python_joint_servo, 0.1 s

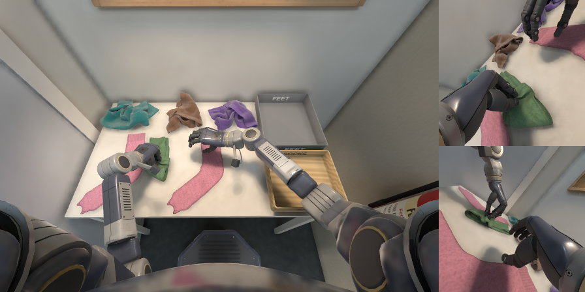R joints 21 32 -64 59 107 -45 -91, 494 89 865, 12 56 -82, 17 80 57, 50, tips 15 14 125, 21 79 126, 4 79 125, -13 80 122, -27 82 110. L joints -21 -4 40 99 25 -61 -36, 447 262 836, 7 -1 -100, -97 22 -7, 1, tips 16 -37 126, 22 -52 126, 3 -53 127, -13 -48 122, -28 -49 109. Torso joints 662. Base. Head 0 58. Camera 102 0 1509, 53 0 -85, 0 -100 0
right.servo_j([0.372, 0.560, -1.112, 1.033, 1.866, -0.793, -1.588])
right.gripper.move(0.050)
right.move_thumb(0.015, 0.014, 0.125)
right.move_index(0.021, 0.079, 0.126)
right.move_middle(0.004, 0.079, 0.125)
right.move_ring(-0.013, 0.080, 0.122)
right.move_little(-0.027, 0.082, 0.110)
left.servo_j([-0.359, -0.067, 0.690, 1.729, 0.443, -1.071, -0.635])
left.gripper.move(0.001)
left.move_thumb(0.016, -0.037, 0.126)
left.move_index(0.022, -0.052, 0.126)
left.move_middle(0.003, -0.053, 0.127)
left.move_ring(-0.013, -0.048, 0.122)
left.move_little(-0.028, -0.049, 0.109)
torso.move(0.662)
base.move(0.000, 0.000, 0.000)
head.move(-0.001, 1.012)

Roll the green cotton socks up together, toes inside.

right.move_middle(0.004, 0.080, 0.125)
left.servo_j([-0.348, -0.026, 0.706, 1.759, 0.414, -1.190, -0.665])
left.gripper.move(0.000)
left.move_thumb(0.016, -0.054, 0.120)
left.move_index(0.020, -0.043, 0.123)
left.move_middle(0.004, -0.047, 0.124)
left.move_ring(-0.013, -0.047, 0.122)
left.move_little(-0.028, -0.050, 0.109)
base.move(0.000, 0.000, 0.001)
